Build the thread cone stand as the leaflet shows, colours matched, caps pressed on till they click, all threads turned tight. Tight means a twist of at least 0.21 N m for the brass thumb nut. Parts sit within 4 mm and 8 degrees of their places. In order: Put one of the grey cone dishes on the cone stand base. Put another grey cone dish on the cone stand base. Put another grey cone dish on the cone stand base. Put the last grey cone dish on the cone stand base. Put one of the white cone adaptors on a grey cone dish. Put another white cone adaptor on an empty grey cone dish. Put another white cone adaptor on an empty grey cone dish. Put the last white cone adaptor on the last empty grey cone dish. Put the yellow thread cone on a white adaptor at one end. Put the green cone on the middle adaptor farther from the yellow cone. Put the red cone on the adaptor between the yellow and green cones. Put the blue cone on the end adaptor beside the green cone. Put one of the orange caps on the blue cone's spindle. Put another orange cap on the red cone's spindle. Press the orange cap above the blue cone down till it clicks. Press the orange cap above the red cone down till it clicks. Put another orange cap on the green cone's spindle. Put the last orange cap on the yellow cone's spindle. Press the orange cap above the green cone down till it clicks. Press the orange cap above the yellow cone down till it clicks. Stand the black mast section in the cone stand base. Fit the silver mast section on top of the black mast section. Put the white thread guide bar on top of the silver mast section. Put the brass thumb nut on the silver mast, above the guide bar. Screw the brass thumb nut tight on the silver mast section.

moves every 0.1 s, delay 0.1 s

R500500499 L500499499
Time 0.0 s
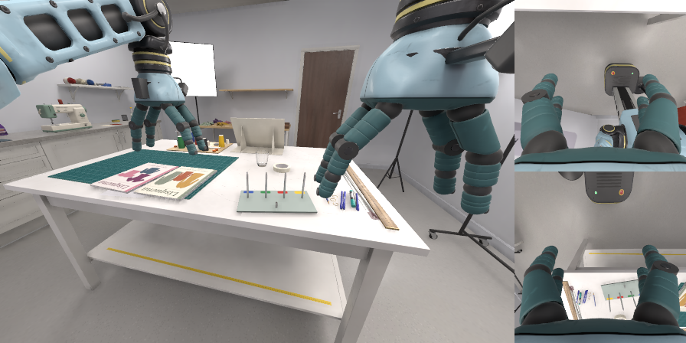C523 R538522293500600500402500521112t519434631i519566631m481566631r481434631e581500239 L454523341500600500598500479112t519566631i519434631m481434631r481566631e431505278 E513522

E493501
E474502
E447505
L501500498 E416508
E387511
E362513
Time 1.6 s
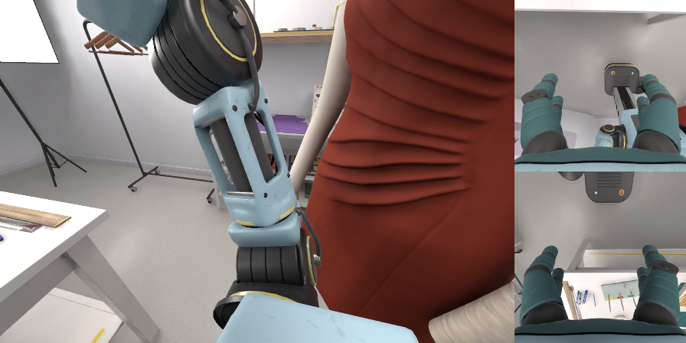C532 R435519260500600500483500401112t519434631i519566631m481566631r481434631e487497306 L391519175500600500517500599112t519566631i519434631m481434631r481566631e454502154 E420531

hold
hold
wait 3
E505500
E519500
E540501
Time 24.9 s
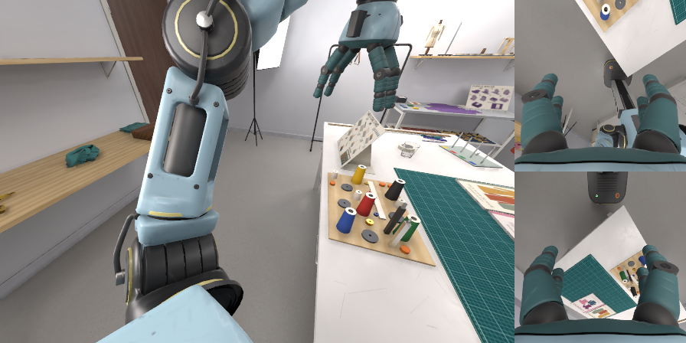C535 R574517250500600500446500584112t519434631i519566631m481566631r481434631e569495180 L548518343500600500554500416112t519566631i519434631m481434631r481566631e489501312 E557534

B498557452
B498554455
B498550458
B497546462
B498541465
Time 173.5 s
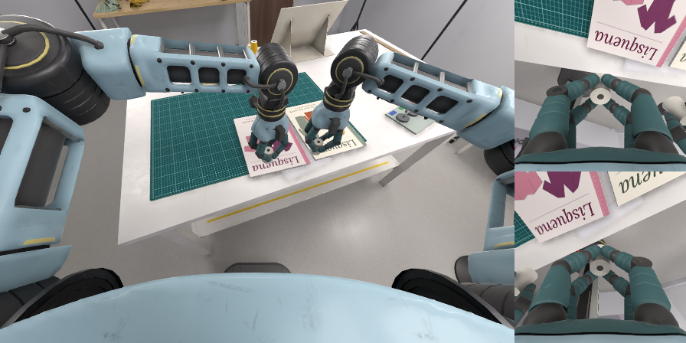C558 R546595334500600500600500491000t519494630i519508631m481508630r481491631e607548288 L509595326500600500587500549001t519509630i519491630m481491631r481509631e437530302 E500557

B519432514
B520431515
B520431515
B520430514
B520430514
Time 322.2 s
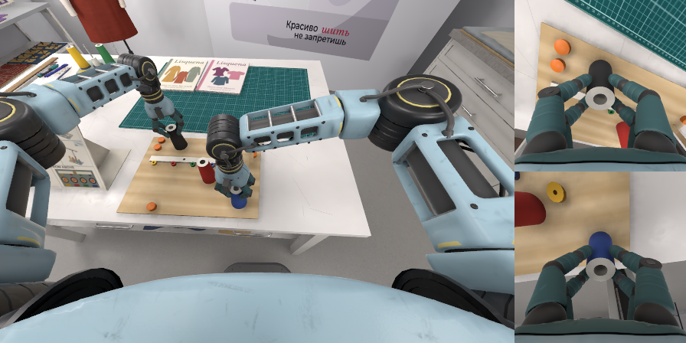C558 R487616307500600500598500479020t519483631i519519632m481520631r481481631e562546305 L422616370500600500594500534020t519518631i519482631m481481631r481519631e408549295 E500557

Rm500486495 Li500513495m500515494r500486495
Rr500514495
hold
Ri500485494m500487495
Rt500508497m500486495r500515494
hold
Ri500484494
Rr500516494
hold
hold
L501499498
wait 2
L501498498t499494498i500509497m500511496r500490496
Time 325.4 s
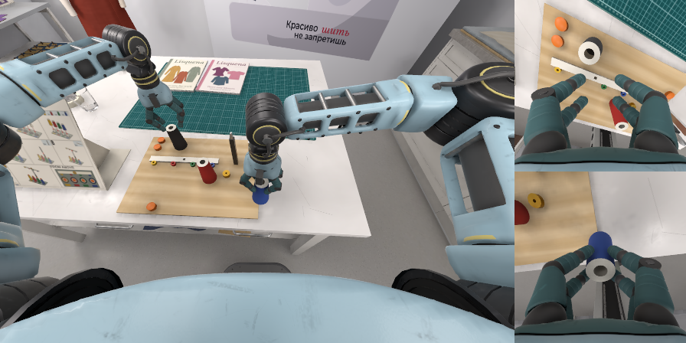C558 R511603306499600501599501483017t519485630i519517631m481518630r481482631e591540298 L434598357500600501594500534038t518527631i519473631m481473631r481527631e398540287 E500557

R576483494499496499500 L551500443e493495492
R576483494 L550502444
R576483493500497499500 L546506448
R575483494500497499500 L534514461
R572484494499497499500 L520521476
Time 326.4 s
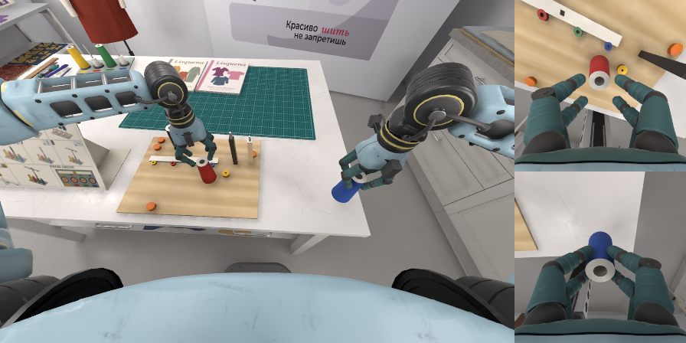C558 R563592303498600500600502490016t519484630i519517630m481518630r481481630e626545258 L458604331500600500594500534038t518527631i519473631m481473631r481527631e396540286 E500557

hold
hold
L500499499
hold
hold
R498499499 L499500500
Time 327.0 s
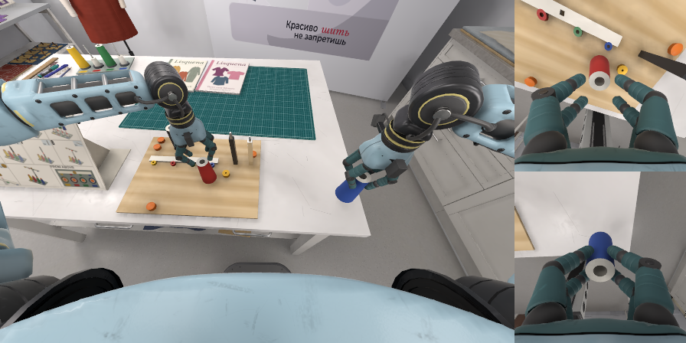C558 R565591303500600500600500491017t519484631i519517631m481518630r481481631e626545258 L458604331501600500594500534038t518527631i519473631m481473631r481527631e396540286 E500557

hold
hold
hold
hold
L499508498
L499516498
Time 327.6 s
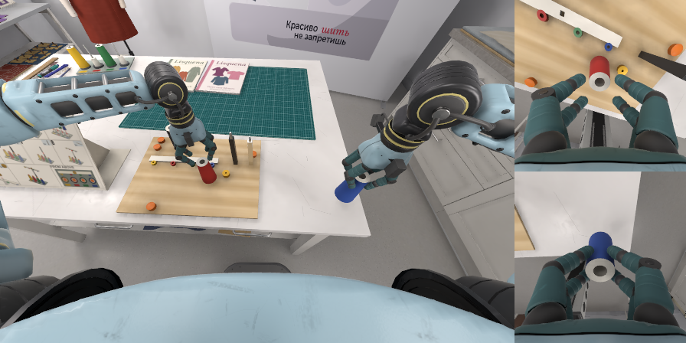C558 R564591303500600500600500491017t519484631i519517631m481518630r481481631e626545258 L458604331501600500594500534038t518527631i519473631m481473631r481527631e396540286 E500557

L499525498500500501500
L499528499
L499524499
L499518499
hold
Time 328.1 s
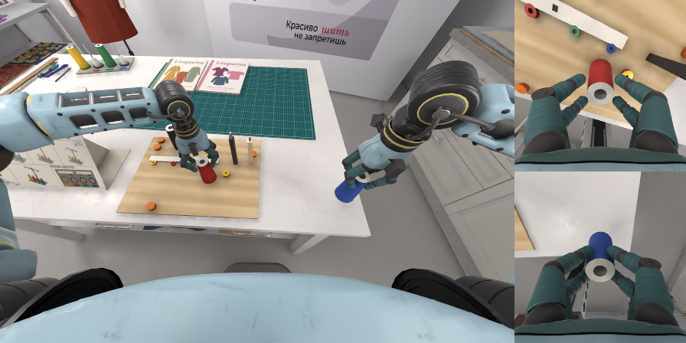C558 R564591303500600500600500491017t519484631i519517631m481518630r481481631e626545258 L458614331500600500594501534038t518527631i519473631m481473631r481527631e397543287 E500557

hold
hold
Ri501485493m501486495r501517493 Lt500494500i500506500m500505500r500494500
Ri501485493m501486495r501517493 L500500499t500488500i500512500m500511500r500488500
Ri501485494m501486495r501517493 Lt500488500i500512500m500511500r500487500
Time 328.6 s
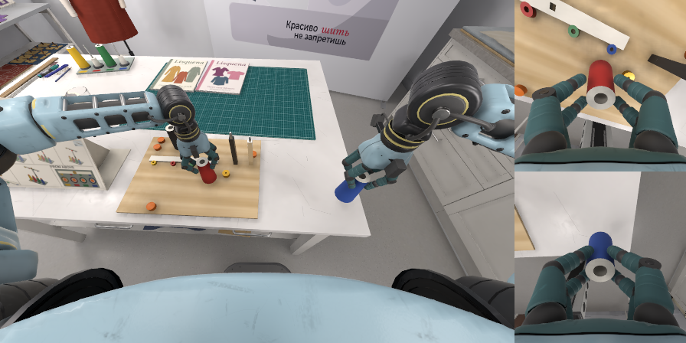C558 R564591303500600500600500491016t519484631i519517630m481518630r481481630e626545258 L457616331500600500594500534033t518524631i519475631m481475631r481525631e397544287 E500557

Ri501485494m501486495r501517493 Lt500498500i500503499m500503500r500498499
Ri501485494m501486495r501517493 Lt500499498i500505497m500504498r500495497
Ri501485494m501486495r501517493 Lt500495497i500512495m500510496r500489495
Ri501485494m501486495r501517493 Lt500492496i500515494m500514494r500484494
Ri501485494m501486495r501517493 Lm500512495
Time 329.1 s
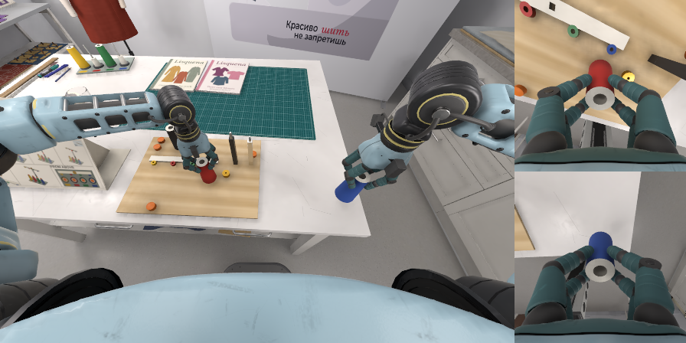C558 R564591303500600500600500491016t519484631i519517630m481518630r481481630e626545258 L458616331500600500594500534019t518517630i519482630m481482630r481519631e397544287 E500557

Ri501485494m501486495r501517493 Lt500494498
Ri501485494m501486495r501517493 Lm500511496
Ri501485494m501486495r501517493
Ri501485494m501486495r501517493 Li500512496
hold
L499494499
L500484499
L511473498501499500500
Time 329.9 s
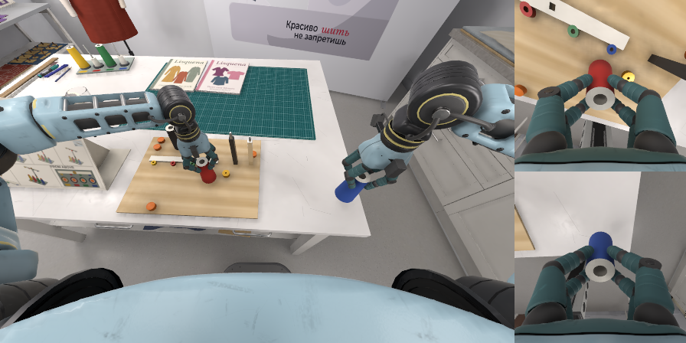C558 R564591303500600500600500491016t519484631i519517630m481518630r481481630e626545258 L457616331500600500594500534018t518517629i519482630m481482630r481519630e397544287 E500557

Ri501485494m501486495r501517493 L531466498501498500500e520483514
Ri501485494m501486495r501517493 L552463498500497500500e535480524
Ri501485494m501486495r501517493 L568464498500496500500e548480530
R501500499i501485494m501486495r501517493 L576466498500495499500e557482530
Ri501485494m501486495r501517493 L579467498500495499500
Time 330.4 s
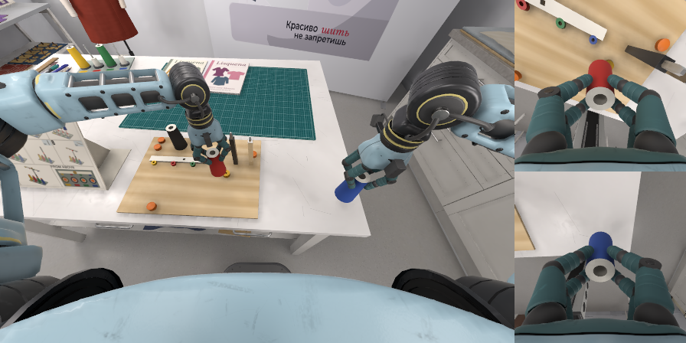C558 R564591303500600500600500491016t519484631i519517630m481518630r481481630e626545258 L472603331499600500593501537018t518517629i519482630m481482630r481519630e406538293 E500557

Ri501485494m501486495r501517493 L579468497500495499500
Ri501485494m501486495r501517493 L578467497500495499500
Ri501485494m501486495r501517493 L578468497500495499500
Ri501485494m501486495r501517493 L578468497500495499500
Ri501485494m501486495r501517493 L571471497501495499500
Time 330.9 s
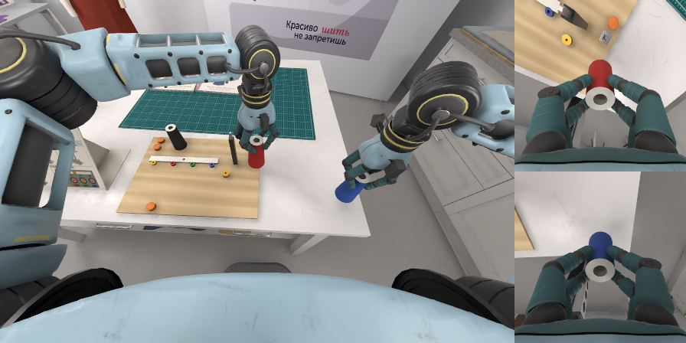C558 R564591303500600500600500491016t519484631i519517630m481518630r481481630e626545258 L505589330499600500590501544018t518517629i519482630m481482630r481519630e434531302 E500557

Ri501485494m501486495r501517493 L558476497501496499500
Ri501485494m501486495r501517493 L539483498501497499500
Ri501485494m501486495r501517493 L520490499
Ri501485494m501486495r501517493
Ri501485494m501486495r501517493
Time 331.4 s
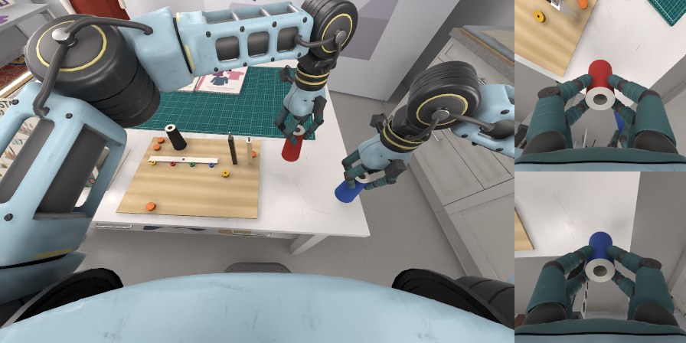C558 R564591303500600500600500491016t519484631i519517630m481518630r481481630e625545259 L527580330499600500587501549018t518517629i519482630m481482630r481519630e456529301 E500557

Ri501485494m501486495r501517493
Ri501485495m501486495r501517493
Ri501486495m501486495r501517493
Ri501485494m501486495r501517493
Ri501485494m501486495r501517493
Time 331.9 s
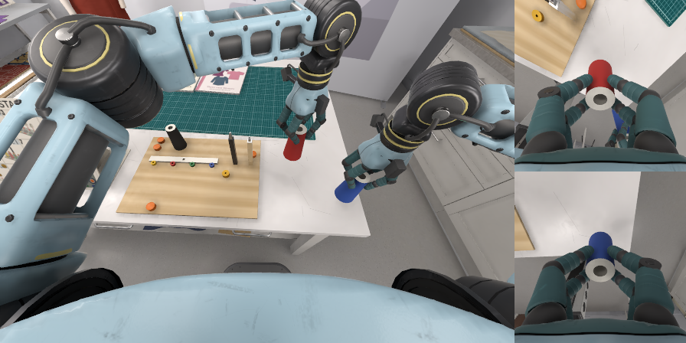C558 R564591303500600500600500491016t519484631i519517630m481518630r481481630e626545258 L528580330500600500587500549018t518517629i519482630m481482630r481519630e457529301 E500557

Ri501485494m501486495r501517493 L497500499
Ri501485494m501486495r501517493
Ri501485494m501486495r501517493
Ri501485494m501486495r501517493
Ri501485494m501486495r501517493
Ri501485494m501486495r501517493
Ri501485494m501486495r501517493
Ri501485494m501486495r501517493 B498496503
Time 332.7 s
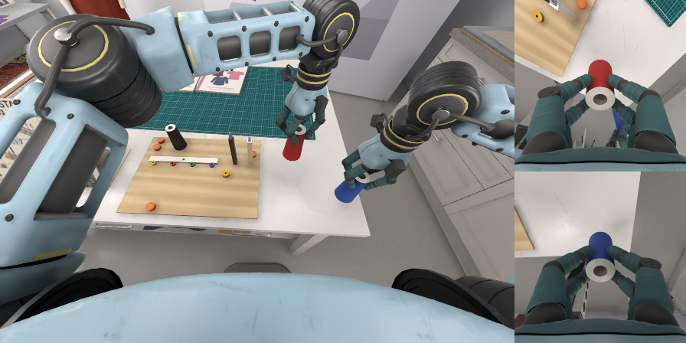C558 R564591303500600500600500491016t519484631i519517630m481518630r481482630e626545258 L528580330500600500587500549018t518517629i519482630m481482630r481519630e457529301 E500557

Ri501485494m501486495r501517493 B496490509
Ri501485494m501486495r501517493 B493483517
Ri501485494m501486495r501517493 B490476523
Ri501485494m501486495r501517493 B487468529
Ri501485494m501486495r501517493 B485462534
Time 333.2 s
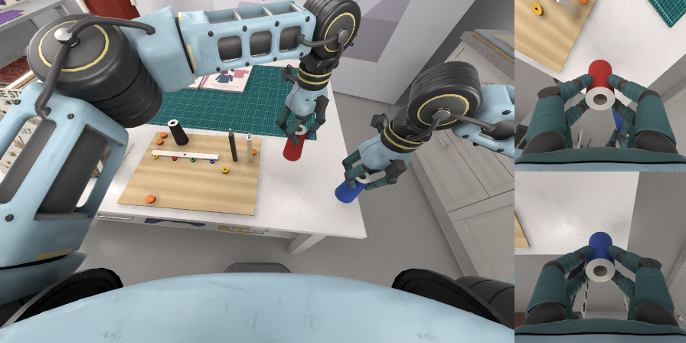C558 R564591302500600500600500491016t519484631i519517630m481518630r481482630e625545257 L528580330500600500587500549018t518517629i519482630m481482630r481519630e457529302 E500557

Ri501485494m501486495r501517493 B483457540
Ri501485494m501486495r501517493 B482452545
Ri501485494m501486495r501517493 B480447549
Ri501485494m501486495r501517493 B479443552
Ri501485494m501486495r501517493 B477440555
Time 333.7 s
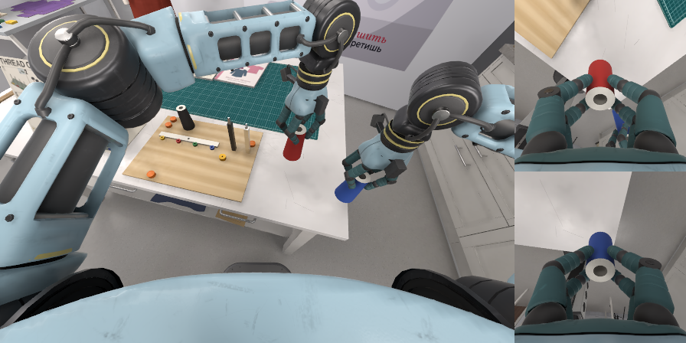C558 R564591303500600500600500491016t519484631i519517630m481518630r481482630e624545257 L528580330500600500587500549018t518517629i519482630m481482630r481519630e456529303 E500557

Ri501485494m501486495r501517493 B477438558
Ri501485494m501486495r501517493 B477436559
Ri501485494m501486495r501517493 B477436559
Ri501485494m501486495r501517493 B476436559
Ri501485494m501486495r501517493 B477438558
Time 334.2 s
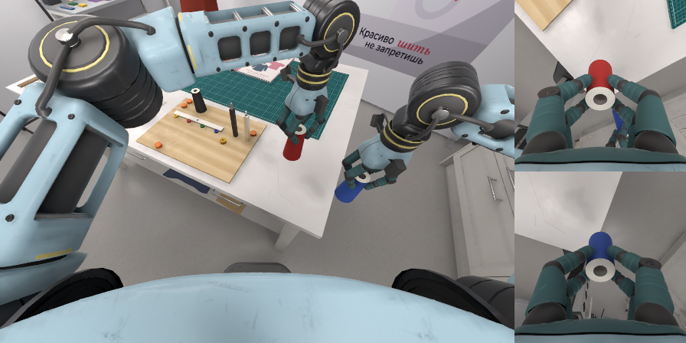C558 R564591303500600500600500491016t519484631i519517630m481518630r481482630e623545257 L528580330500600500587500549018t518517629i519482630m481482630r481519630e455529303 E500557

Ri501485494m501486495r501517493 B478440556
Ri501485494m501486495r501517493 B478443552
Ri501485494m501486495r501517493 B479446549
Ri501485494m501486495r501517493 B481451545
Ri501485494m501486495r501517493 B483456541
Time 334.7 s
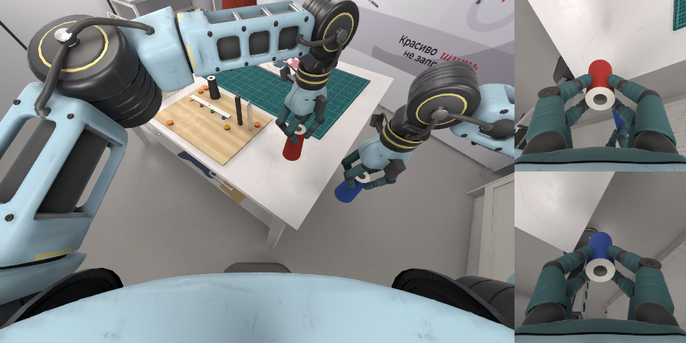C558 R564591303500600500600500491016t519484631i519517630m481518630r481482630e623545258 L527580330500600500587500549018t518517629i519482630m481482630r481519630e455529303 E500557

Ri501485494m501486495r501517493 B485462536
Ri501485494m501486495r501517493 B488468530
Ri501485494m501486495r501517493 Lt500495499i501512496m501512496r501485494 B490474524
Ri501485494m501486495r501517493 B492481517
Ri501485494m501486495r501517493 Li501512496m501512496 B495489510
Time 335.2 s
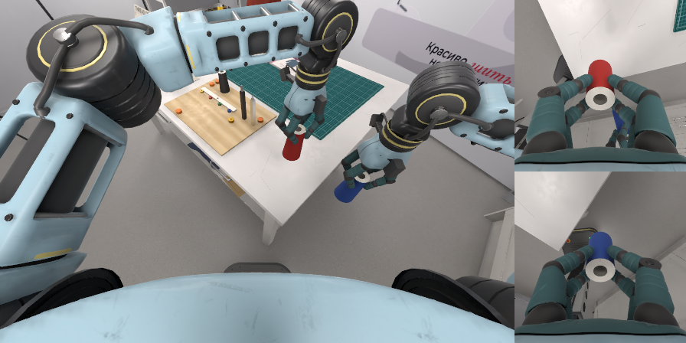C558 R564591303500600500600500491016t519484631i519517630m481518630r481482630e624545259 L527580330500600500587500549018t519517630i519482630m481483630r481518630e455529302 E500557

Ri501485494m501486495r501517493 Li501512496m501512496r501485494 B498496504
Ri501485494m501486495r501517493 Li501512496m501512496r501485494 B500498502
Ri501485494m501486495r501517493 Li501512496r501485494 B501496502
Ri501485494m501486495r501517493 Li501512496m501512495r501485494 B501493503
Ri501485494m501486495r501517493 Li501512496m501512495r501485494 B501490504
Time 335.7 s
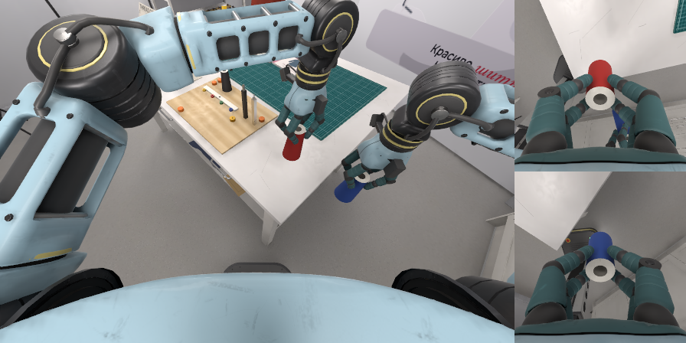C558 R564591303500600500600500491016t519484631i519517630m481518630r481482630e626545258 L528580330500600500587500549018t519517630i519482630m481483630r481518630e457529301 E500557

Ri501485494m501486495r501517493 Li501512496m501512495r501485494 B502487505
Ri501485494m501486495r501517493 Li501512496m501511496r501485494 B502483507
Ri501485494m501486495r501517493 Li501512496m501511496r501485494 B502481508
Ri501485494m501486495r501517493 Li501512496m501511496r501485494 B503478509
Ri501485494m501486495r501517493 Li501512496m501511496r501485494 B503476510
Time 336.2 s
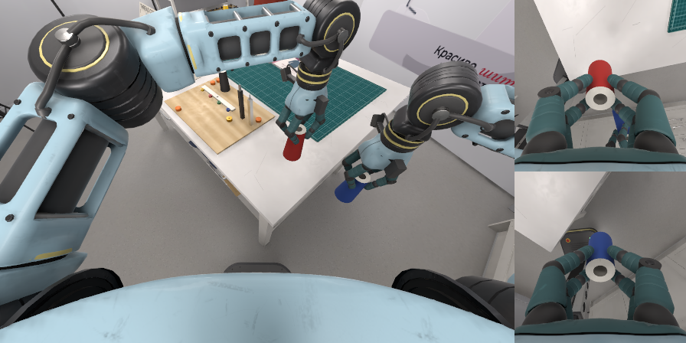C558 R564591303500600500600500491016t519484631i519517630m481518630r481482630e625545258 L528580330500600500587500549018t519517630i519482630m481483630r481518630e456529301 E500557

Ri501485494m501486495r501517493 Li501512496m501511496r501485494 B503473512
Ri501485495m501486495r501517493 Li501512496m501511496r501485494 B504470513
Ri501485495m501486495r501517493 Li501512496m501511496r501485494 B505467513
Ri501485494m501486495r501518493 Li501512496m501511496r501485494 B505465514
Ri501485494m501486495r501517493 Li501512496m501511496r501485494 B505463516
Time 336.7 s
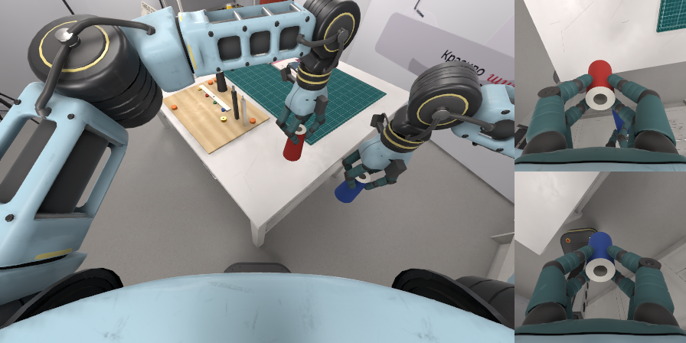C558 R564591303500600500600500491016t519484631i519517631m481518630r481482630e624545258 L528580330500600500587500549018t519517630i519482630m481483630r481518630e456529301 E500557

Ri501485494m501486495r501517493 Li501512496m501511496r501485494 B505460517
Ri501485494m501486495r501517493 Li501512496m501511496r501485494 B506458518
Ri501485494m501486495r501518493 Li501512496m501511496r501485494 B506456519
Ri501485494m501486495r501518493 Li501512496m501511496r501485494 B506454519
Ri501485494m501486495r501517493 Li501512496m501511496r501485494 B507451520
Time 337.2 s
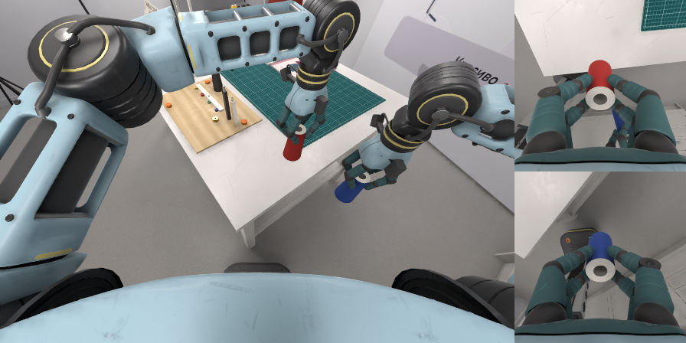C558 R564591303500600500600500491016t519484631i519517631m481518630r481482630e626545258 L528580330500600500587500549018t519517630i519482630m481483630r481518630e457529301 E500557

Ri501485494m501486495r501517493 L499499498i501512496m501511496r501485494 B507449521
Ri501485494m501486495r501518493 Li501512496m501511496r501485494 B507447522
Ri501485494m501486495r501518493 Li501512496m501511496r501485494 B508446523
Ri502485494m502486495r501518493 Li501512496m501511496r501485494 B508444524
Ri502485494m502486495r501518493 Li501512496m501511496r501485494 B508442524
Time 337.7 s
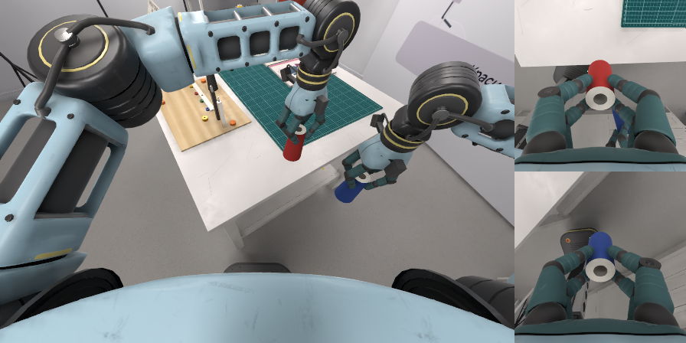C558 R564591303500600500600500491016t519484631i519517631m481518630r481482630e623545257 L528580330500600500587500549018t519517630i519482630m481483630r481518630e454529301 E500557

Ri502485494m502486495r501518493 Li501512496m501511496r501485494 B508441525
Ri502485494m502486495r501518493 Li501512496m501511496r501485494 B509440525
Ri502485494m502486495r501518493 Li501512496m501511496r501485494 B509438526
Ri502485494m502486495r501518493 Li501512496m501511496r501485494 B509437527
Ri502485494m502486495r501518493 Li501512496m501511496r501485494 B509436527
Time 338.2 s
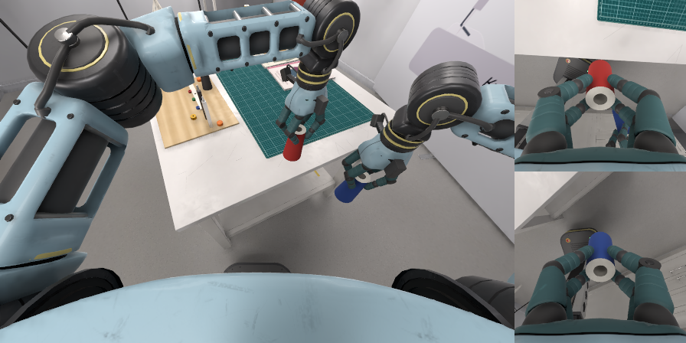C558 R564591303500600500600500491016t519484631i519517631m481518630r481482630e626545258 L528580330500600500587500549018t519517630i519482630m481483630r481518630e457529301 E500557

Ri502485494m502486495r501518493 Li501512496m501511496r501485494 B510435527
Ri502485494m502486495r501518493 Li501512496m501511496r501485494 B510435527
Ri502485494m502486495r501518493 Li501512496m501511496r501485494 B510434528
Ri502485494m502486495r501518493 Li501512496m501511496r501485494 B509433528
Ri502485494m502486495r501518493 Li501512496m501511496r501485494 B510433528
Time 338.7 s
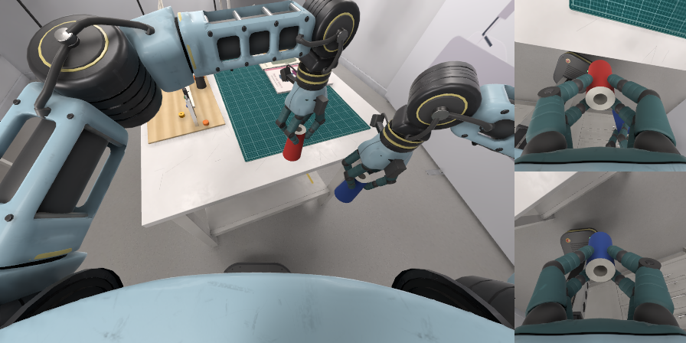C558 R564591303500600500600500491016t519484631i519517631m481518630r481482630e622545257 L528580330500600500587500549018t519517630i519482630m481483630r481518630e454529301 E500557

Ri502485494m502486495r502518493 Li501512496m501511496r501485494 B510433528
Ri502485494m502486495r502518493 Li501512496m501511496r501485494 B510433529
Ri502485494m502486495r502518493 Li501512496m501511496r501485494 B510432529
Ri502485494m502486495r502518493 Li501512496m501511496r501485494 B510433528
Ri502485494m502486495r502518493 Li501512496m501511496r501485494 B510433528
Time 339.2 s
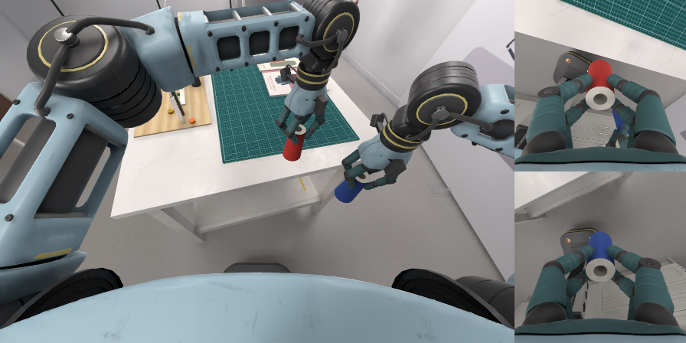C558 R564591303500600500600500491016t519484631i519517631m481518630r481482630e622545257 L528580330500600500587500549018t519517630i519482630m481483630r481518630e454529301 E500557

Ri502485494m502486495r502518493 Li501512496m501511496r501485494 B509433528
Ri502485494m502486495r502518493 Li501511496m501511496r501485494 B509434528
Ri502485494m502486495r502518493 Li501511496m501511496r501485494 B510435528
Ri502485494m502486495r502518493 Li501512496m501511496r501485494 B510435527
Ri502485494m502486495r502518493 Li502512496m501511496r501485494 B509436527
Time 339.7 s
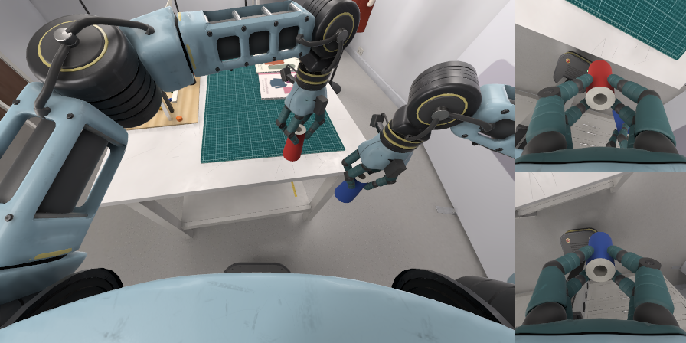C558 R564591303500600500600500491016t519484631i519517631m481518630r481482630e622545257 L528580330500600500587500549018t519517630i519482630m481483630r481518630e454529301 E500557

Ri502485494m502486495r502518493 Li502512496m502511496r501485494 B509437526
Ri502485494m502486495r502518493 Li502511496m502511496r502485494 B509438526
Ri502485494m502486495r502518493 Li502511496m502511496r502485494 B509439526
Ri502485494m502486495r502518493 Li502511496m502511496r502485494 B508441525
Ri502485494m502486495r502518492 Li502512496m502511496r502485494 B508442524
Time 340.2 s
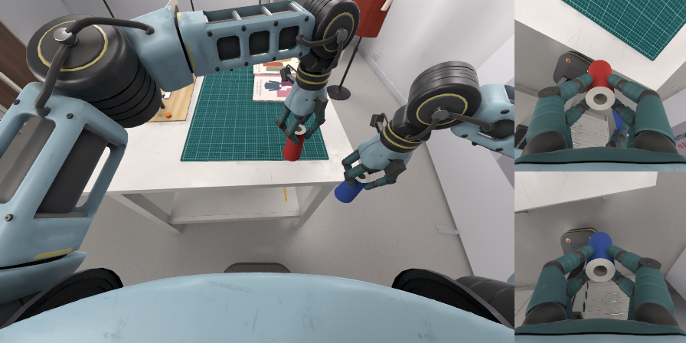C558 R564591303500600500600500491016t519484631i519517631m481518630r481482630e622545257 L528580330500600500587500549018t519517630i519482630m481483630r481518630e454529301 E500557

Ri502485494m502486495r502518492 Li502511496m502511496r502485494 B508444524
Ri502485494m502486495r502518493 Li502511496m502511496r502485494 B508445523
Ri502485494m502486495r502518493 Li502511496m502511496r502485494 B507447522
Ri502485494m502486495r502517493 Li502511496m502511496r502485494 B507449521
Ri502485494m502486495r502517493 Li502511496m502511496r502485494 B507451521
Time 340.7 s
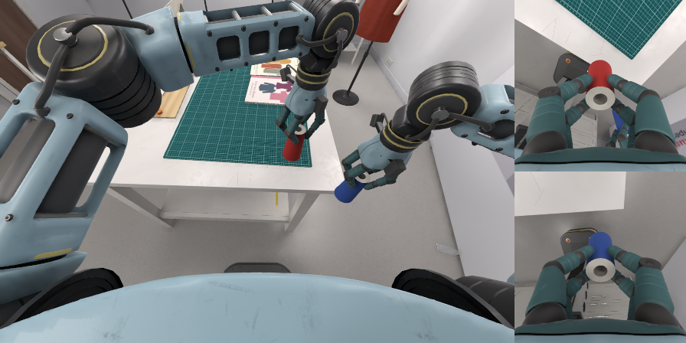C558 R564591303500600500600500491016t519484631i519517631m481518630r481482630e625545258 L527580330500600500587500549018t519517630i519482630m481483630r481518630e456529301 E500557

Ri502485494m502486495r502518493 Li502511496m502511496r502485494 B507453520
Ri502485494m502486495r502518493 Li502511496m502511496r502485494 B506455519
Ri502485494m502486495r502518493 Li502511496m502511496r502485494 B506458518
Ri502485494m502486495r502517493 Li502511496m502511496r502485494 B505460517
Ri502485494m502486495r502517493 Li502511496m502511496r502485494 B505462516
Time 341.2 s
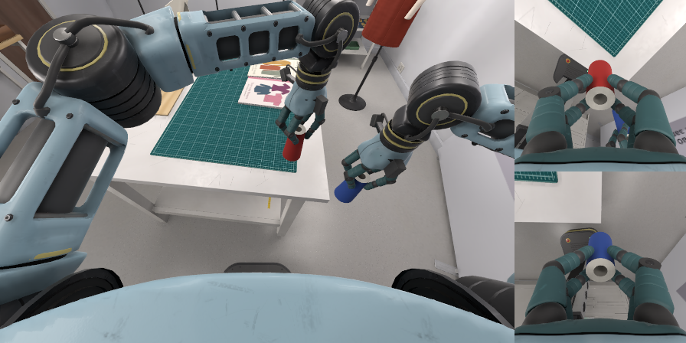C558 R564591303500600500600500491016t519484631i519517631m481518630r481482630e625545258 L527580330500600500587500549018t519517630i519482630m481483630r481518630e456529301 E500557

Ri502485494m502486495r502518493 Li502511496m502511496r502485494 B505465515
Ri502485494m502486495r502518493 Li502511496m502511496r502485494 B505467513
Ri502485494m502486495r502518493 Li502511496m502511496r502485494 B504470512
Ri502485494m502486495r502517493 Li502511496m502511496r502485494 B503472512
Ri502485494m502486495r502517493 Li502511496m502511496r502485494 B503475511
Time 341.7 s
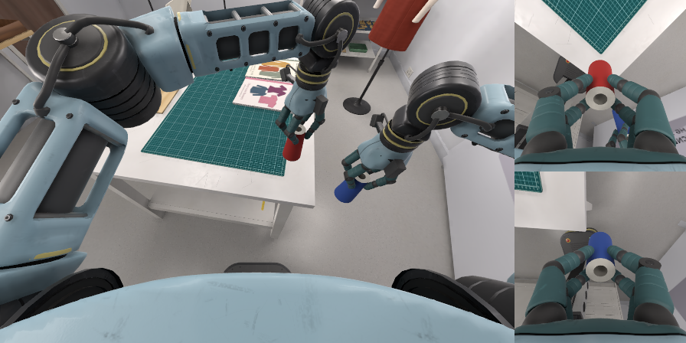C558 R564591303500600500600500491016t519484631i519517631m481518630r481482630e624545258 L527580330500600500587500549018t519517630i519482630m481483630r481518630e455529301 E500557

Ri502485494m502486495r502518493 Li502511496m502511496r502485494 B503478509
Ri502485494m502486495r502518493 Li502511496m502511496r502485494 B503481508
Ri502485494m502486495r502518493 Li502511496m502511496r502485494 B502484507
Ri502485494m502486495r502517493 Li502511496m502511496r502485494 B501487506
Ri502484494m502486495r502517493 Li502511496m502511496r502485494 B501489504
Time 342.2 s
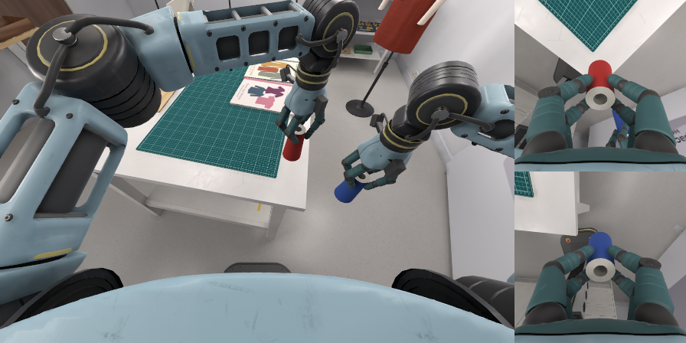C558 R564591303500600500600500491016t519484631i519517631m481518630r481482630e625545258 L527580330500600500587500549018t519517630i519482630m481483630r481518630e455529301 E500557

Ri502484494m502486495r502518493 Li502511496m502511496r502485494 B501492503
Ri502485494m502486495r502518493 Li502511496m502511496r502485494 B501495502
Ri502485494m502486495r502518493 Li502511496m502511496r502485494
Ri502484494m502486495r502517493 Li502511496m502511496r502485494 B500496504
Ri502484494m502486495r502517493 Li502511496m502511496r502485494 B500491510
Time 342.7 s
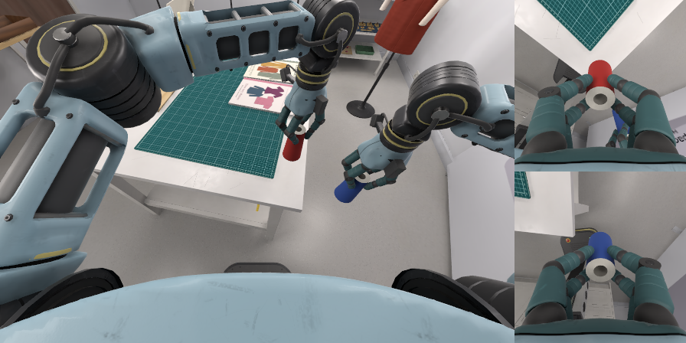C558 R564591303500600500600500491016t519484631i519517631m481518630r481482630e625545258 L527580330500600500587500549018t519517630i519482630m481483630r481518630e456529301 E500557

Ri502484494m502486495r502518493 Li502511496m502511496r502485494 B500483517
Ri502484494m502486495r502518493 Li502511496m502511496r502485494 B499476524
Ri502484494m502486495r502518493 Li502511496m502511496r502485494 B499469531
Ri502484494m502486495r502517493 Li502511496m502511496r502484494 B500464537
Ri502484494m502486495r502518493 Li502511496m502511496r502484494 B500458543
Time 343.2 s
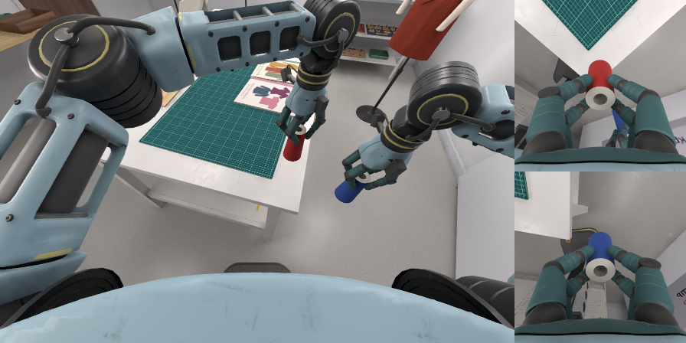C558 R564591303500600500600500491016t519484631i519517631m481518630r481482630e625545257 L528580330500600500587500549018t519517630i519482630m481483630r481518630e456529302 E500557

Ri502484494m502486495r502518493 Li502511496m502511496r502485494 B500453548
Ri502484494m502486495r502518493 Li502511496m502511496r502485494 B500448553
Ri502484494m502486495r502518493 Li502511496m502511496r502485494 B501445557
Ri502484494m502486495r502518493 Li502511496m502511496r502484494 B501442560
Ri502484494m502486495r502518493 Li502511496m502511496r502484494 B501440562
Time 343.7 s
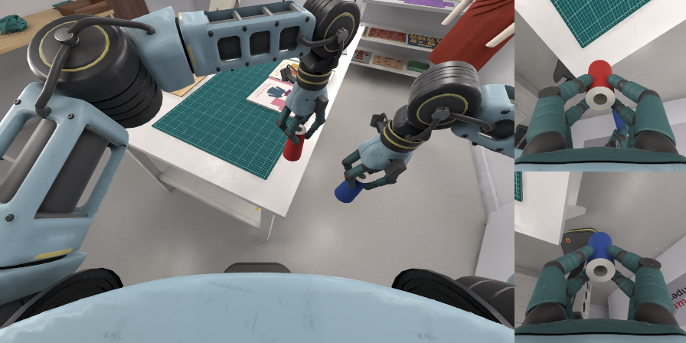C558 R564591303500600500600500491016t519484631i519517631m481518630r481482630e624545256 L528580330500600500587500549018t519517630i519482630m481483630r481518630e456529302 E500557

Ri502484494m502486495r502518493 Li502511496m502511496r502485494 B501438563
Ri502484494m502486495r502518493 Li502511497m502511496r502485494 B502437564
Ri502484494m502486495r502518493 Lt499494498i502511497m502511496r502485494 B502437564
Ri502484494m502486495r502518493 Li502511496m502511496r502484494 B501438563
Ri502484494m502486495r502518493 Li502512496m502512496r502485494 B501440562
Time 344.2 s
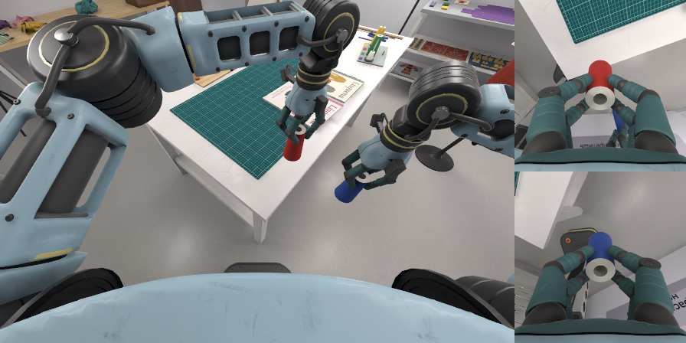C558 R564591303500600500600500491016t519484631i519517631m481518630r481482630e623545256 L528580330500600500587500549019t518517630i519482630m481482630r481518630e455529302 E500557

Ri502484494m502486495r502518493 Lt500495498i502512496m502512495r502485494 B501443559
Ri502484494m502486495r502518493 Li502512496m502512495r502485494 B501446556
Ri502484494m502486495r502518493 Li502512496m502512495r502485494 B500450552
Ri502484494m502486495r502518493 Li502512496m502512495r502485494 B500454547
Ri502484494m502486495r502518493 Li502512496m502512496r502485494 B500459541
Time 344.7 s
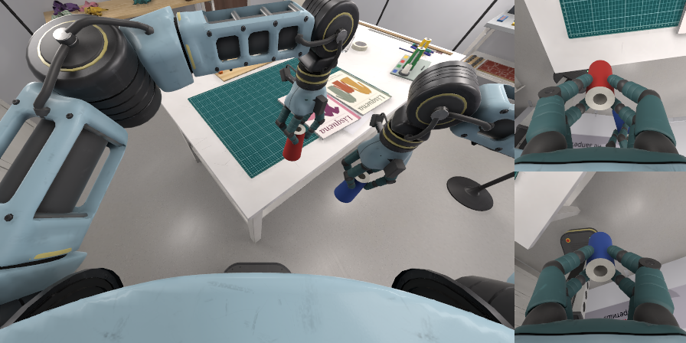C558 R564591303500600500600500491016t519484631i519517631m481518630r481482630e623545257 L527580330500600500587500549018t518517630i519482630m481482630r481518630e455529302 E500557

Ri502484494m502486495r502518493 Li502512496m502512496r502485494 B500465535
Ri502484494m502486495r502518493 Li502512496m502512496r502485494 B500472529
Ri502484494m502486495r502518493 Li502512496m502512495r502485494 B500478523
Ri502484494m502486495r502518493 Li502512496m502512495r502485494 B500485516
Ri502484494m502486495r502518493 Li502512496m502512495r502485494 B499492508
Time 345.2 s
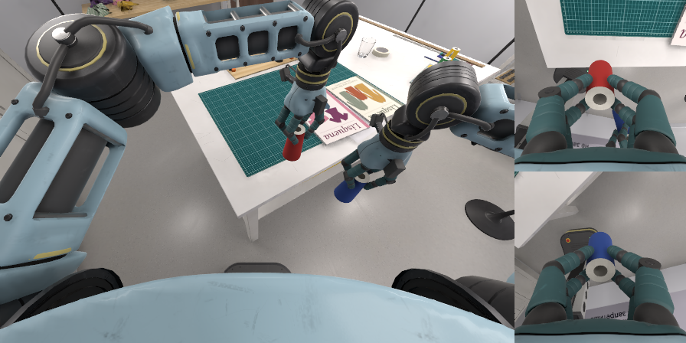C558 R564591303500600500600500491016t519484631i519517631m481518630r481482630e624545258 L527580330500600500587500549018t518517630i519482630m481482630r481518630e455529301 E500557

Ri502484494m502486495r502518493 Li502512496m502512496r502485494 B500497502
Ri502484494m502486495r502518493 Li502512496m502512496r502485494 B501497501
Ri502484494m502486495r502518493 Li502512496m502512496r502485494 B501495501
Ri502484494m502486495r502518493 Li502512496m502512496r502485494 B502492502
Ri502484494m502486495r502518493 Li502512496m502512495r502485494 B503489502
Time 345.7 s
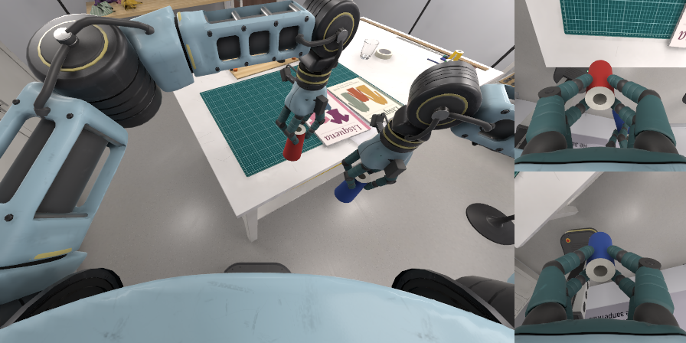C558 R564591303500600500600500491016t519484631i519517631m481518630r481482630e626545258 L528580330500600500587500549018t518517630i519482630m481482630r481518630e457529301 E500557

Ri502484494m502486495r502518493 Li502512496m502512495r502485494 B504485503
Ri502484494m502486495r502518493 Li502512496m502512495r502485494 B504482504
Ri502484494m502486495r502518493 Li502512496m502512496r502485494 B505480505
Ri502484494m502486495r502518493 Li502512496m502512496r502485494 B506477505
Ri502484494m502486495r502518493 Li502512496m502512496r502485494 B507474505
